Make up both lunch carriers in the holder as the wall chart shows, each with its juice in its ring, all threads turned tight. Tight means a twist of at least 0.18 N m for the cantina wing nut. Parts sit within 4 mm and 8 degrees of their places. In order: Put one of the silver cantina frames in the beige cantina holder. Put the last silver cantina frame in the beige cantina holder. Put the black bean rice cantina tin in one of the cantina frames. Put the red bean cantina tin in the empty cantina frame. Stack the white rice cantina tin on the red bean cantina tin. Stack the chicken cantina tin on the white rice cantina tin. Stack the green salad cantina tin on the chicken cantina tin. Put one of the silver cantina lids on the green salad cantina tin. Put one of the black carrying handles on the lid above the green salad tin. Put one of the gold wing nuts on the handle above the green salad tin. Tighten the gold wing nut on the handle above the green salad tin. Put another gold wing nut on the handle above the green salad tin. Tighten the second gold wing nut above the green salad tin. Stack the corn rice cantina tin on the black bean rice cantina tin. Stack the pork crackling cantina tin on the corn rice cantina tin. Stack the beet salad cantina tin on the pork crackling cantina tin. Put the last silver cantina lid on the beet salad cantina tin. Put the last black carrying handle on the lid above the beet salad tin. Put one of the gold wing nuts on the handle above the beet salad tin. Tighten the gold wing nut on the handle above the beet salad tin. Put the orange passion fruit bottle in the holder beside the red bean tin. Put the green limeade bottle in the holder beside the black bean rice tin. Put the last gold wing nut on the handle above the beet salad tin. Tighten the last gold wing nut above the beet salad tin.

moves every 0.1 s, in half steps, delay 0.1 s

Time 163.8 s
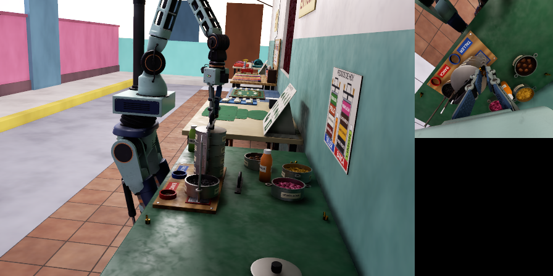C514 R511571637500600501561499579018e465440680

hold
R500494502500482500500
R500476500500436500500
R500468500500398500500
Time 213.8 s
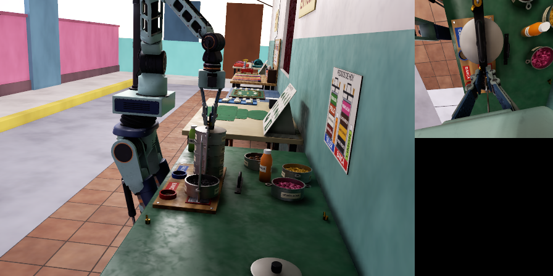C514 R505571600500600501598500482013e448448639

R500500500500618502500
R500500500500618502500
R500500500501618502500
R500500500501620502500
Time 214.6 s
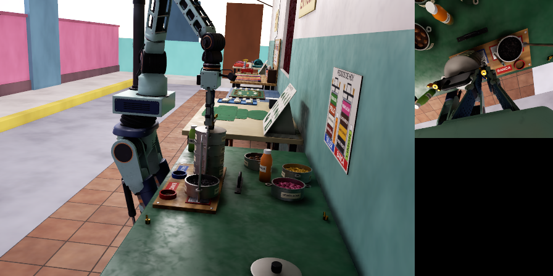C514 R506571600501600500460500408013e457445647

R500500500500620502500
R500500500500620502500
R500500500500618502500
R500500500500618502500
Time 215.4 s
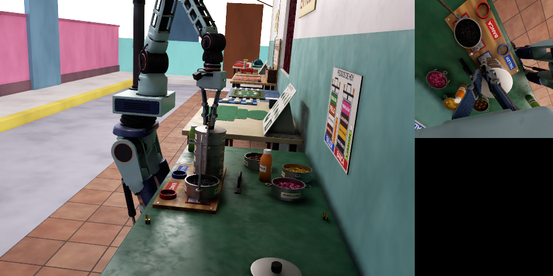C514 R506571600500600500420500560013e464445653

R500500500500618502500
R500500500500618502500
R500500500500618502500
R500500500500618502500
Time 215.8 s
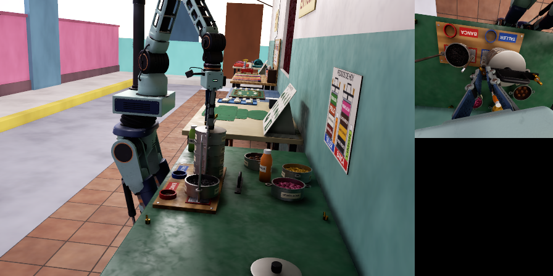C514 R506571601500600500496500600013e468445656

R500500500500604502500e511500507
R500500500500560500500
hold
R500500500500502500500
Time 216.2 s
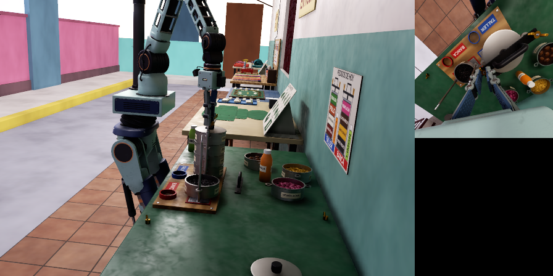C514 R506571601500600500553500585013e469445657

hold
hold
R500500500500500500511
hold
hold
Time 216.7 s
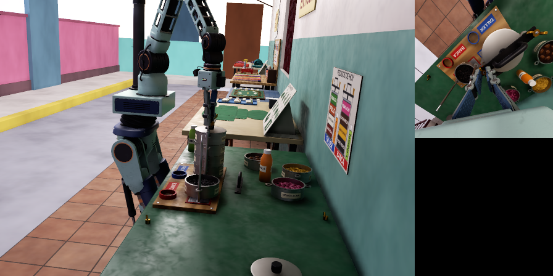C514 R506571601500600500554500584020e469445657

hold
R500494500500484500500
R500476500500440500500
R500466500500400500500
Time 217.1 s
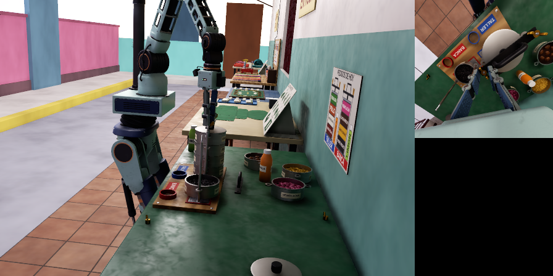C514 R506570601500600500544500590024e467444657

R498478500500384500500
R500494500500382500500
R500500498502382499500
R500500500502382499500
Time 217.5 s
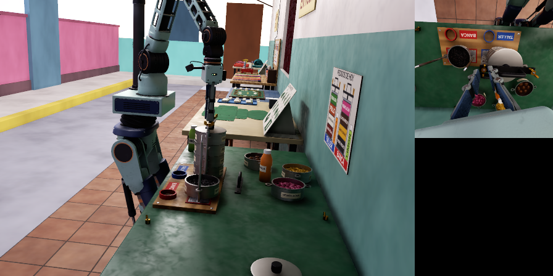C514 R506566601500600500450500587024e464443656

R500502500500382500500
R502502500500382500500
R502500500500380498500
R500500500500380498500e480502487
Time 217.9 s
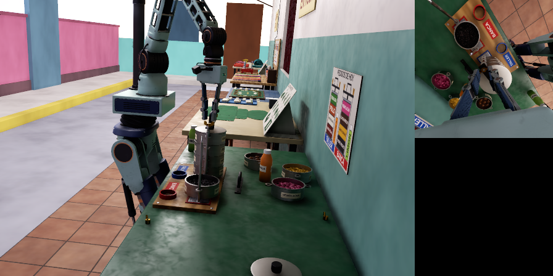C514 R506566601500600500404500526024e462443655

R498500500500382500500
R498500500500382500500
R502500500500382498500
R502506500502396499500
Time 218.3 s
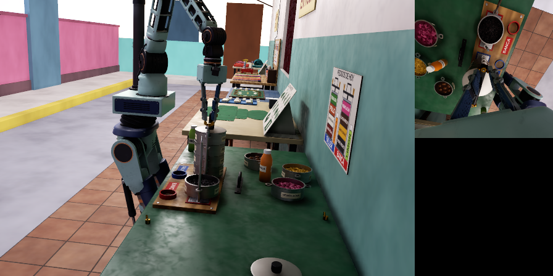C514 R506566600500600500420500441024e458444652

R500524500500440500500
R500534500
R500524502
R500506500500514500476
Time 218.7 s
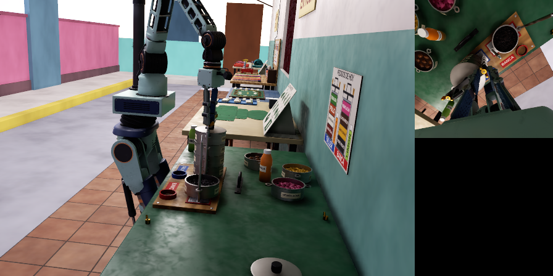C514 R506571600500600500447500415024e459445649

R500500500500552500500
R500498500500586500500
R500500500500600502500
R500500500500604502500e511498507
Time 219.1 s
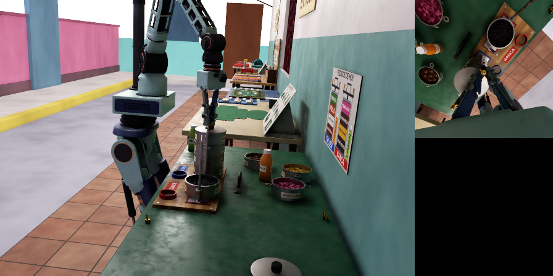C514 R506571600500600500415500447013e461445651

R500500500500604500500
R500500500500602500500
R500498500500602502500
R500498500500602502500
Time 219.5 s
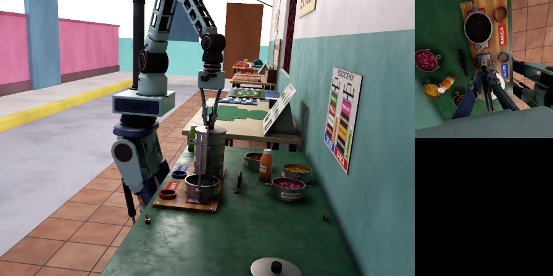C514 R506571600500600500402500522013e464445652

R500498500500602502500
R500498500500602502500
R500498500500602502500
R498498500500602502500e508500508
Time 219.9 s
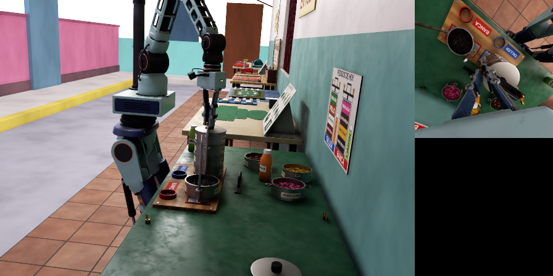C514 R506571601500600500445500584013e467445655

R498498500500602502500
R498498500500598502500
R500498500500588502500
R500498500500580502500
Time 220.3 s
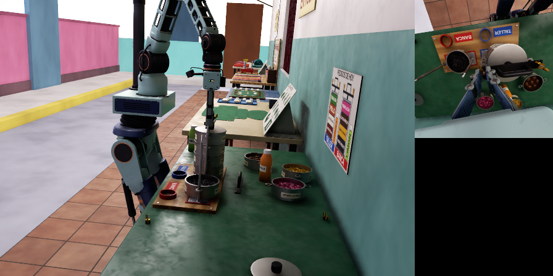C514 R506571601500600500517500599013e470445657

R498498500500576502500
R498498500500566502500
R498498500500540500500
hold
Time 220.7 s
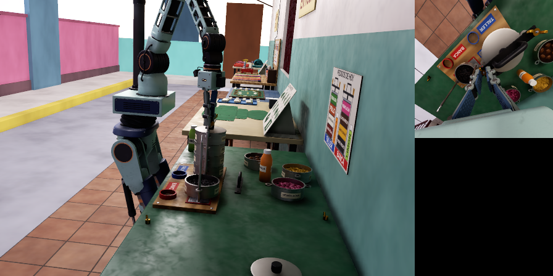C514 R506571601500600500561500579013e472445658

hold
R500498500500502500511
hold
hold
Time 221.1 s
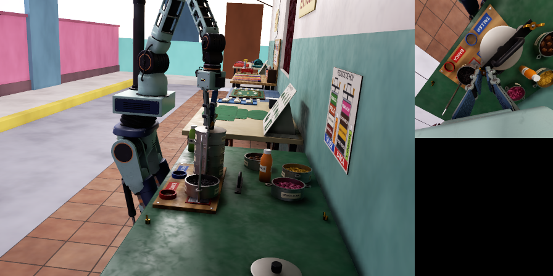C514 R506571600500600500563500577018e472445658

hold
hold
hold
R500476500
R500450500
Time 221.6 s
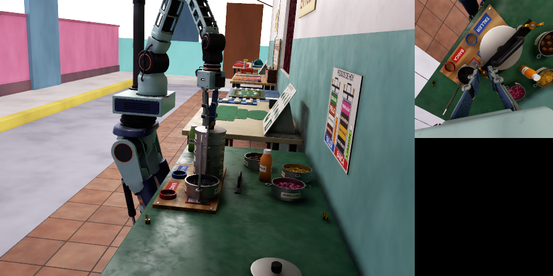C514 R506571601500600501564499577024e471445659

R500428500
R506426501500498500500
R521452505500492502500
R540484512500484502500
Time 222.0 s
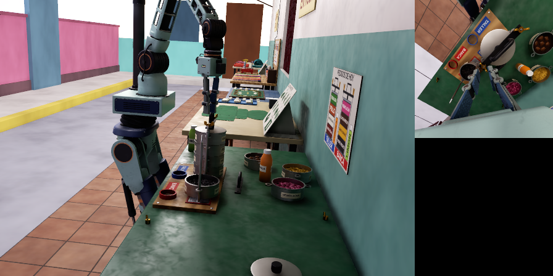C514 R506556601501600500563500578024e465442664

R563518519502474500500
R577542522502466500540e544520478
R585552524500464500540e551526475
R588552527500464500540
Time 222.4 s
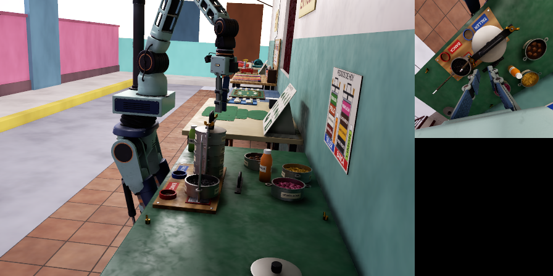C514 R521561605499600501545500589028e474446661

R588550527500464498540
R586552527500462498540
R586552527499462498540
R588552527499464498540
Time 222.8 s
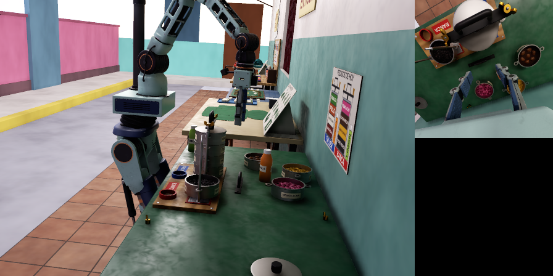C514 R540572611499600501518500598081e488454657

R586550527500464498540
R586550527500464498536
R587552525500464498500
R586552527500464498500e551556483
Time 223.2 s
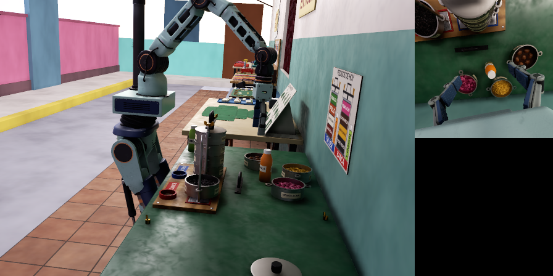C514 R561585617499600500487499599138e501465655

R587554525500462498500
R587554523499464496500
R588554527499464496500
R588554527499464498500
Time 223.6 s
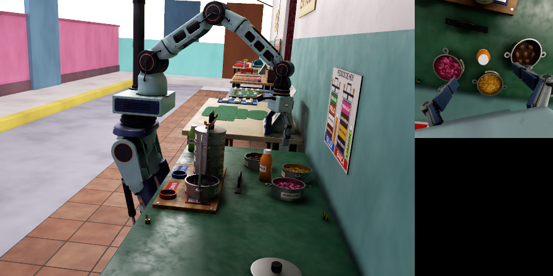C514 R581596623499600500460499592138e513480653

R587556525500464498500
R583558524500464498500
R564560517499472498500
R540560512499484498500
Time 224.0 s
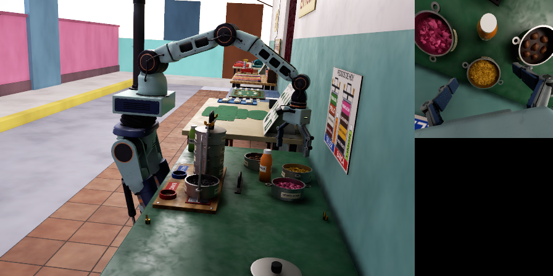C514 R596607628499600501440499580138e523502653

R519548505
R506530499501498496500
R502512499
hold
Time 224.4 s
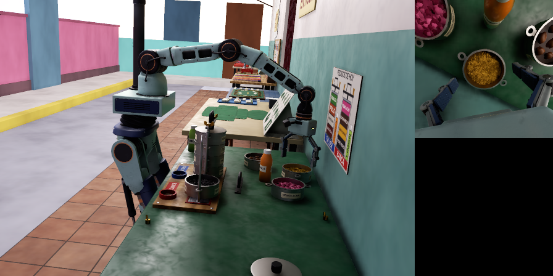C514 R600616629500600501436499576138e525509653

R500500500
hold
hold
hold
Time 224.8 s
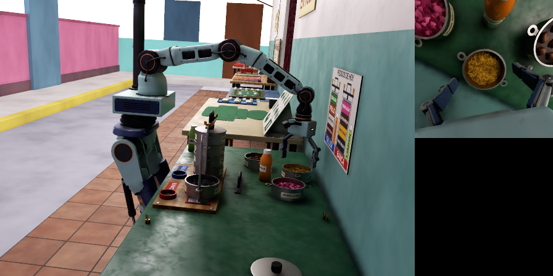C514 R600616629500600501436500577138e525509653

hold
R500518500
R500536502
R501542502
R502536500
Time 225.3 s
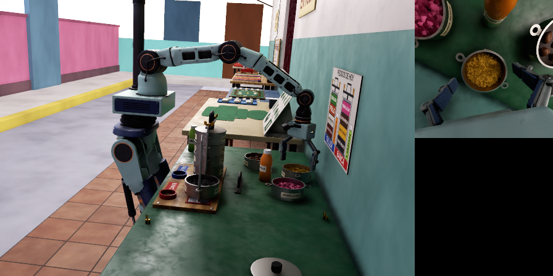C514 R600621629500600501436499577138e526513653

R500528500
R500520500
R500510500498502500500
hold
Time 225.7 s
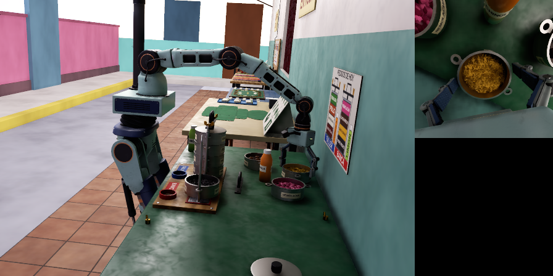C514 R600627629500600500436500577138e526517654

R500500500500500500500
hold
hold
R500500500500500500460
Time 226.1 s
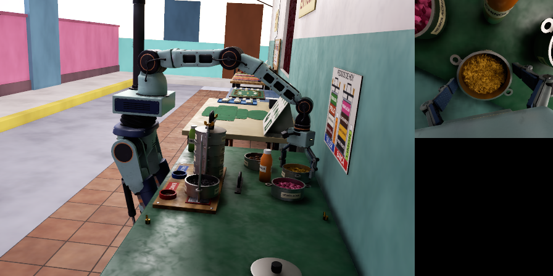C514 R600627629500600500436500577138e526517654

R500500500500500500460
R500500500500500500460
R500500500500500500460
R500500500500500500460
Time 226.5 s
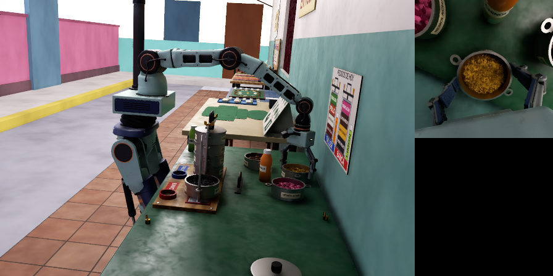C514 R600627629500600500436500577123e526517654

R500500500500500500490
R500500500500500500490
R500500500500500500490
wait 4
R500476500
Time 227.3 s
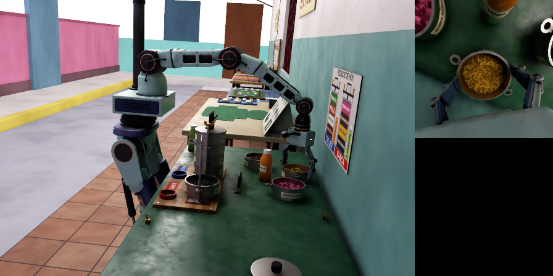C514 R600627629500600500436500577122e526517654

R500448500
R497420495
R488410491e481430491
R474404481
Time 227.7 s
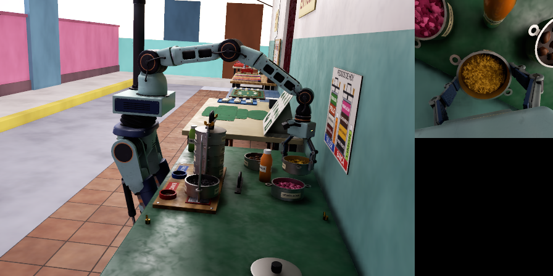C514 R599613628500600500436500577122e524504653

R459406474
R448408467
R443412464
R434424460500498502500
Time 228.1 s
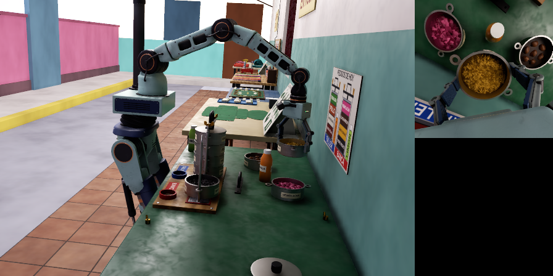C514 R587591621501600500436500577122e515485651

R425438453
R416454447
R411462444502498500500
R413464444
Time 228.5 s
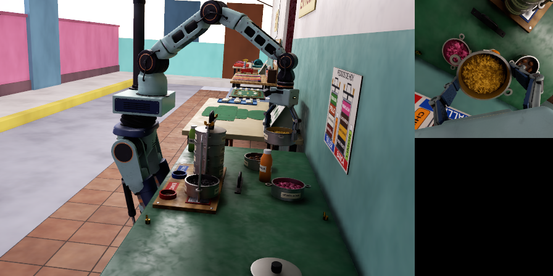C514 R571583611501600500435500576122e503471647

R414460445e442458478
R414458447
R412458446
R414456447500498502500
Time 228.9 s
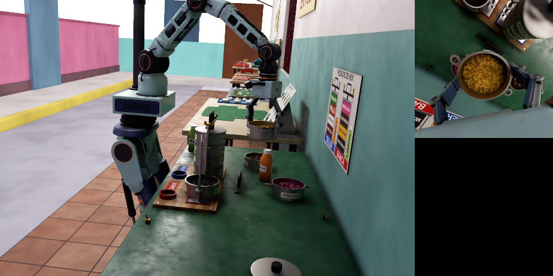C514 R552574599501600500435500576122e490461643

R414456445
R416456445
R414458447
R412466446500498500500
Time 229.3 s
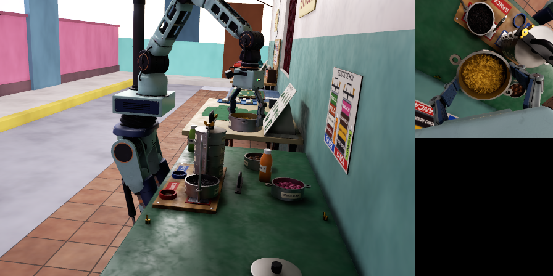C514 R533565587500600500434500575122e479455642

R413474444
R409484443
R411490444e460496478
R417498450
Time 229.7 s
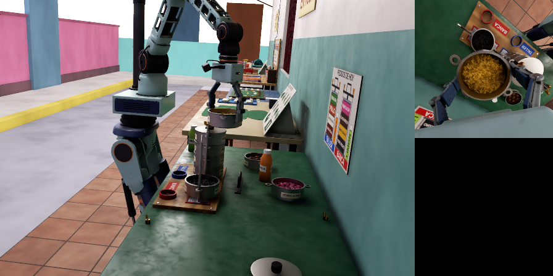C514 R514562575500600500433500574122e469453639

R432500457500498502500
R456500471
R473498483
R487498493
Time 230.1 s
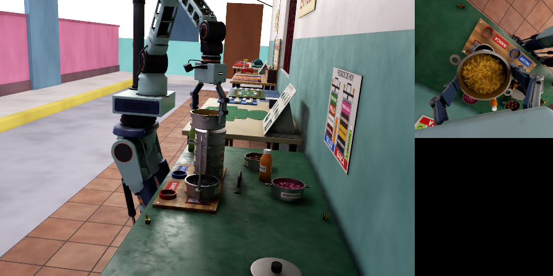C514 R502562568500600500432500574122e465453637

R496498499
hold
hold
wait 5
R498510500
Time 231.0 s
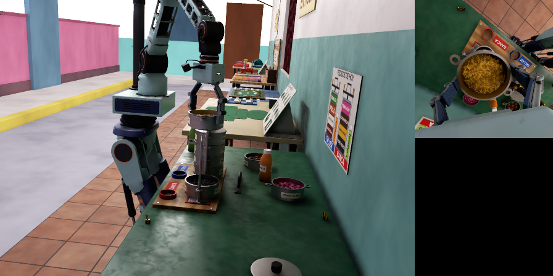C514 R502562568499600500432500574122e465453637

R496526501
R496542501
R498550500
R500548500500500498500
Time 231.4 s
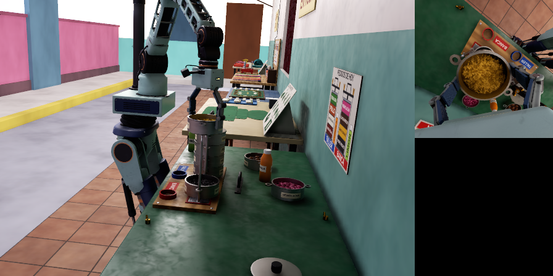C514 R501569568499600500432500574122e467455634

R500540500
R500530502
R500522502
R500510502
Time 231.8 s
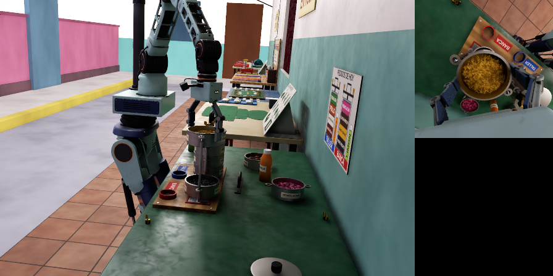C514 R502579568500600500432500574122e468458631

hold
hold
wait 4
R502498500
hold
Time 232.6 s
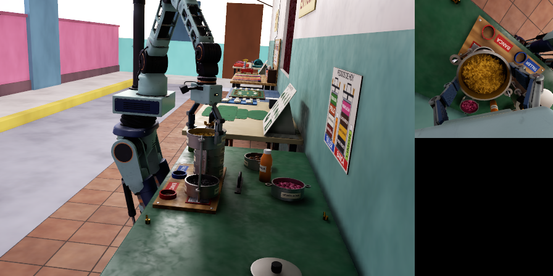C514 R501579568500600500432500574122e468458631

R502504500
R500510500
R500512502
R500510502
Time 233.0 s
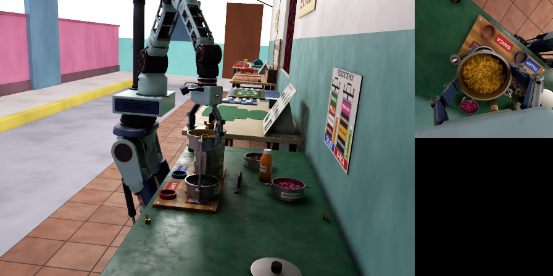C514 R502581568500600500432500574122e469459630

R500504500
hold
hold
hold
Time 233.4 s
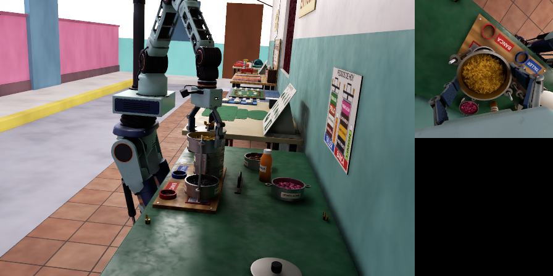C514 R502582568500600500432500574122e469459629

R500520500
R500546500
R500564502
R500570502
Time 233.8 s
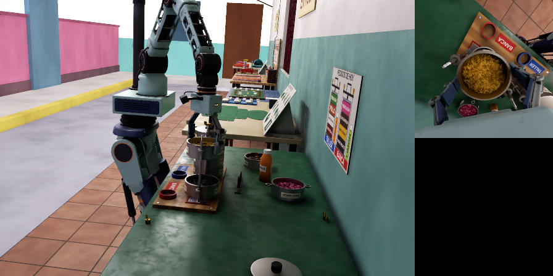C514 R502591568500600500432500574122e471463626

R500572502e512538468
R500570500e510540467
R500558500e510534474
R500544500e509526481
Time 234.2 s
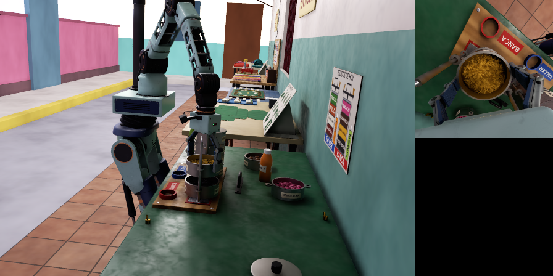C514 R502607568500600501432500574122e474472619

R500528500
R498520501
hold
hold
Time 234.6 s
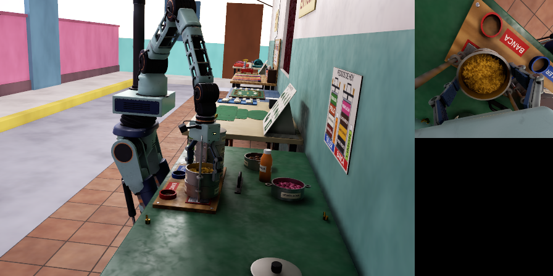C514 R502611568500600500432500574122e475475617

R500504500500500500516
hold
hold
hold
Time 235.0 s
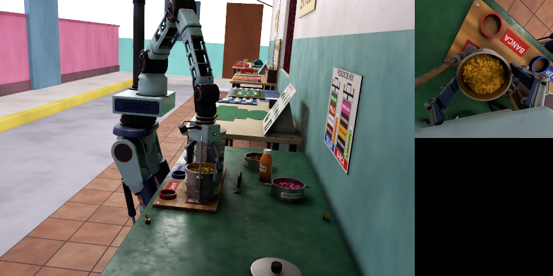C514 R502612568500600500432500574138e475475617

hold
hold
R500476500
R500448500
R500428502
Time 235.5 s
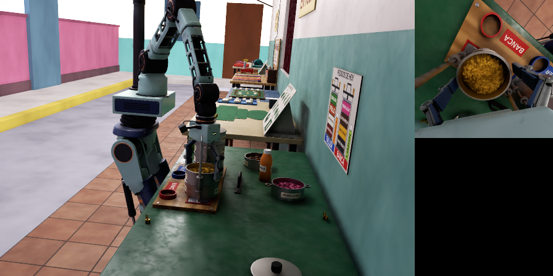C514 R502608568500600500432500574138e474472619

R500422510
R503424531500498500500
R503430556500496500500
R504440577501496502500
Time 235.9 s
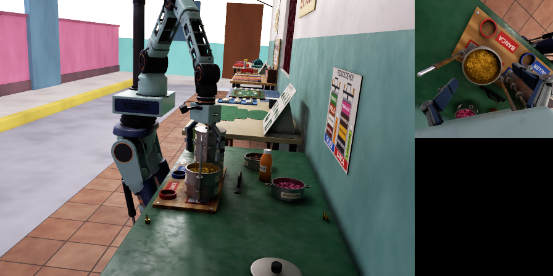C514 R502592572501600499432501573138e471460630

R508444586501494502500e480446565
R511450591502494500500
R511452591502494500500
R519456593502494500500
